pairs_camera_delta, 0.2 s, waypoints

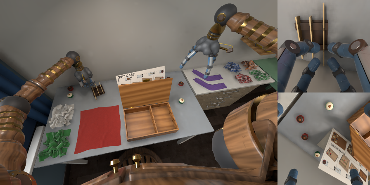R 387 -189 724, 0 56 83, -98 16 -11, 195, tips 0 -110 179, 109 0 179, 0 109 179, -109 0 179. L -441 -77 969, 0 57 82, -31 78 -54, 30, tips 0 25 179, 24 0 179, 0 -25 179, -24 0 179. Base. Camera 910, 0 -56 -83

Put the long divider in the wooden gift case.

R: position x=+0 y=+0 z=+0 | L: position x=-1 y=+4 z=+11 rotation rx=+0.2 ry=-0.1 rz=+0.1 grip=+1 thumb thumb_x=+0 thumb_y=+1 thumb_z=-1 index index_x=+0 index_y=+0 index_z=+0 middle middle_x=+0 middle_y=-1 middle_z=+1 ring ring_x=+0 ring_y=+0 ring_z=+0 | base forward=+0 left=+0 turn_left=+0.0
